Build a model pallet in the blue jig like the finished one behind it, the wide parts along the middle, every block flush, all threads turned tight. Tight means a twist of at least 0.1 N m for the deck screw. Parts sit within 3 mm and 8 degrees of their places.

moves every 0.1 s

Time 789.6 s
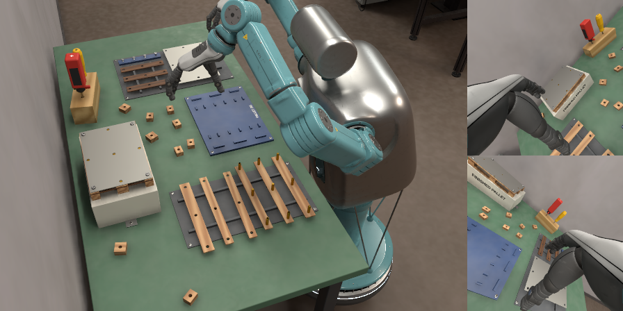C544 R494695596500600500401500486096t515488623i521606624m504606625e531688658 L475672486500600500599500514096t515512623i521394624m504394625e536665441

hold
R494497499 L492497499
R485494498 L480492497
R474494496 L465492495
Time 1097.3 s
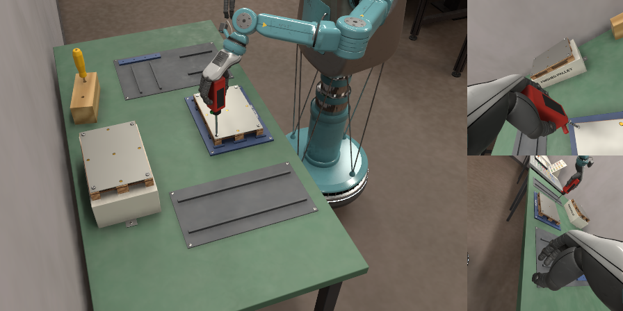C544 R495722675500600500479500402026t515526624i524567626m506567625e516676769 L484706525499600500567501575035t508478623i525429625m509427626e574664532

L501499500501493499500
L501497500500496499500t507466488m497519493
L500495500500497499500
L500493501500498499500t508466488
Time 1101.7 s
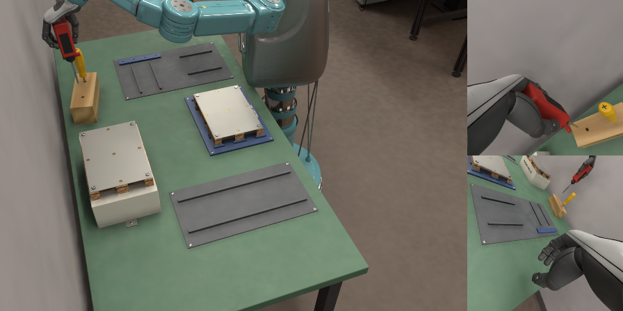C544 R452722698500600500439500420026t515526624i524567626m506567625e511676773 L374685560500600500594500535036t516479624i524428625m506429626e461655538

L498525503500501501500
L499520503501501501500
L500512502
L500504501500501500500
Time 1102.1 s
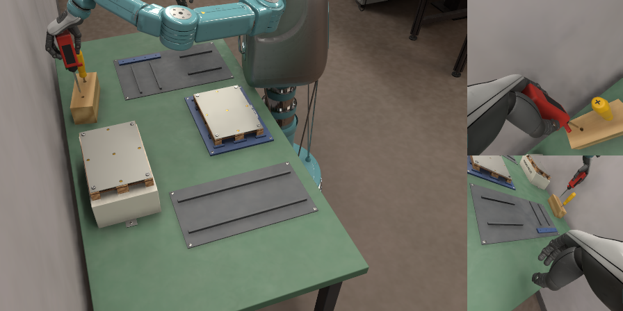C544 R452722698500600500439500420026t515526624i524567626m506567625e511676773 L373694562499600501594500534036t516479624i524428625m506429626e461659536

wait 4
L501498500
hold
hold
hold
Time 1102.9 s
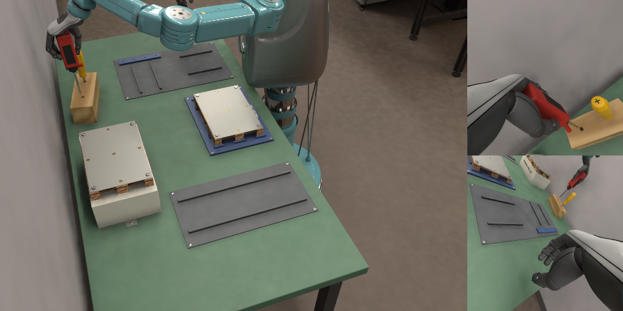C544 R452722698500600500439500420026t515526624i524567626m506567625e511676773 L374694562499600501594500533036t516479624i524428625m506429626e461659536

L501500502
L502502503
L502505503
L501507501
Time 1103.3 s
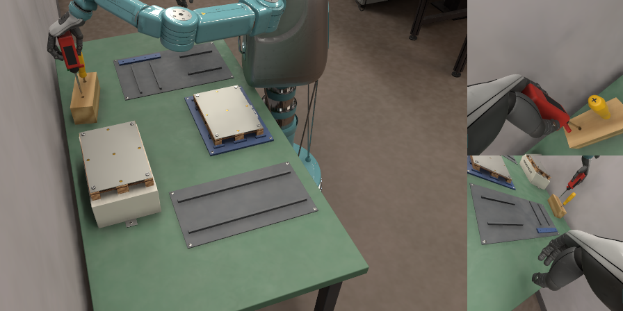C544 R452722698500600500439500420026t515526624i524567626m506567625e511676773 L374696563499600501594501533036t516479624i524428625m506429626e461660536

L501508500
L501509500
L500514500
L500519500
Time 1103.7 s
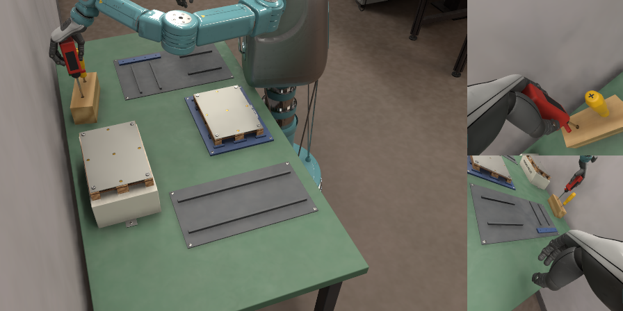C544 R452722698500600500439500420026t515526624i524567626m506567625e511676773 L374701562499600501594501533036t516479624i524428625m506429626e462662535

L500524500
L500525500e502507497
L500522500
L500516500
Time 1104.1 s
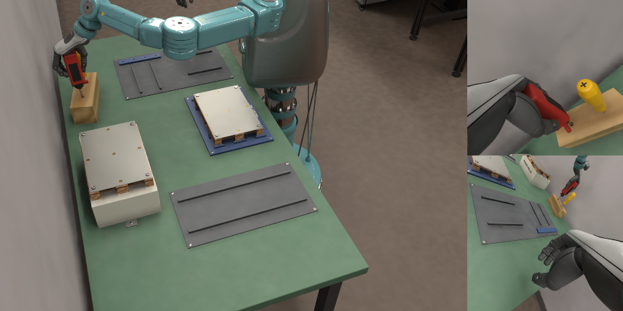C544 R452722698500600500439500420026t515526624i524567626m506567625e511676773 L374711562499600501594500533036t516479624i524428625m506429626e462665534

L501509500
hold
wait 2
L500500500t501481495i499510497m500509497
L500501500t500499500i500501500m500501500
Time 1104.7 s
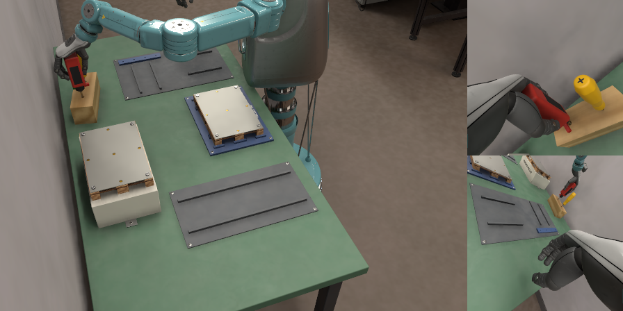C544 R452722698500600500439500420026t515526624i524567626m506567625e511676773 L374713562499600501594500533036t516479624i524428625m506429626e462667534

Lt500501500i500499500m500499500
Lt500501500i500498500m500498500
Lt500501500i500498500m500498500
Lt500502500i500497500m500498500
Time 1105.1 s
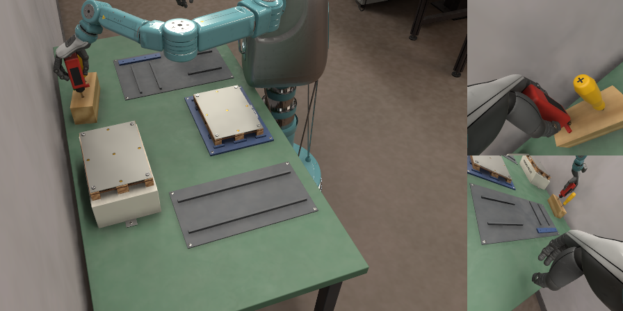C544 R452722698500600500439500420026t515526624i524567626m506567625e511676773 L374713562499600501594501533042t516482624i524425625m506426626e462667534

L500499500t500507500i500493500m500493500
L500497500t500511500i500488500m500488500
L500491500t500511500i500488500m500487499
L500483500i499493500m500492499
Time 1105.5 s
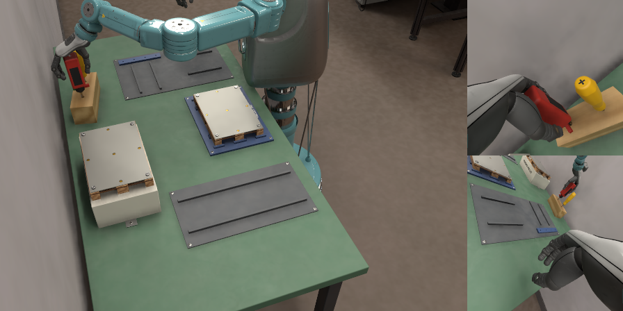C544 R452722698500600500439500420026t515526624i524567626m506567625e511676773 L374711562499600501594501533062t516492625i524414626m506415626e462666534

L500472500
L500463501
L500460501t499500500
L501463500e501482504
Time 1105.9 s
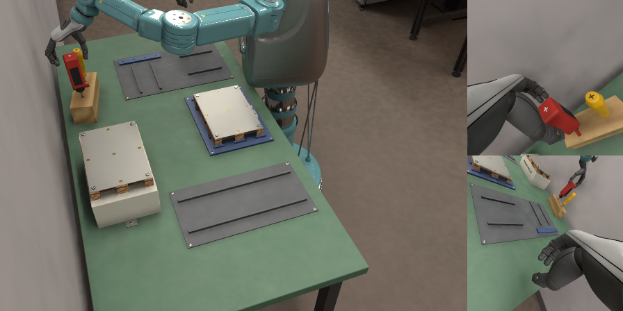C544 R452722698500600500439500420026t515526624i524567626m506567625e511676773 L374697563499600501594501533069t516495625i523412626m506412625e461661535

L506469499
L514475498
L525482497
L534486496
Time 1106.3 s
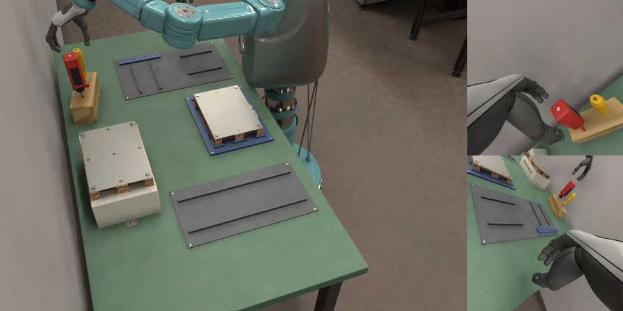C544 R452722698500600500439500420026t515526624i524567626m506567625e511677773 L380686562499600501594501533068t515495625i523412626m506412625e465656533

L534490497
L528493498
L516496499
hold
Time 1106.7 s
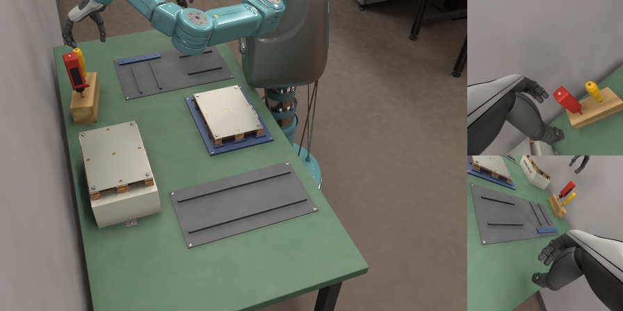C544 R452722698500600500439500420026t515526624i524567626m506567625e511677773 L391683561499600501594501533068t515495625i523412626m506412625e471656526

hold
hold
hold
hold
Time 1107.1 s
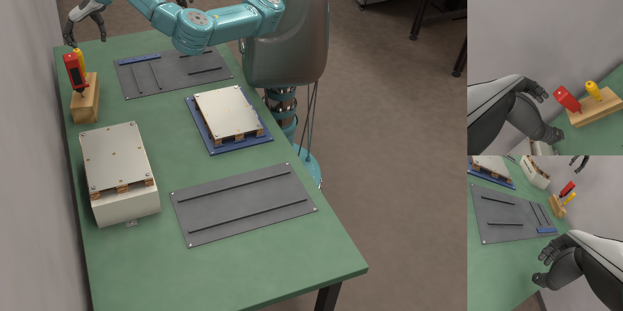C544 R452722698500600500439500420026t515526624i524567626m506567625e511677773 L392683561499600501594501533068t515495625i523412626m506412625e471656526

hold
hold
hold
hold
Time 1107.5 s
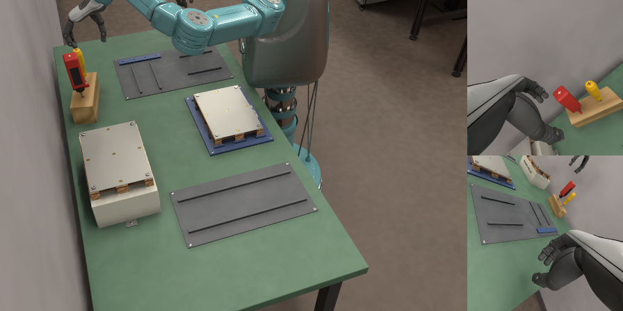C544 R452722698500600500439500420026t515526624i524567626m506567625e511677773 L391683561499600501594500533068t515495625i523412626m506412625e471656526

hold
hold
hold
hold
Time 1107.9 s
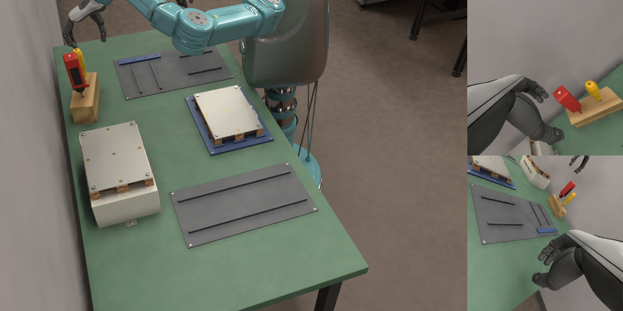C544 R452722698500600500439500420026t515526624i524567626m506567625e511677773 L391683561499600501594500533068t515495625i523412626m506412625e471656526

done
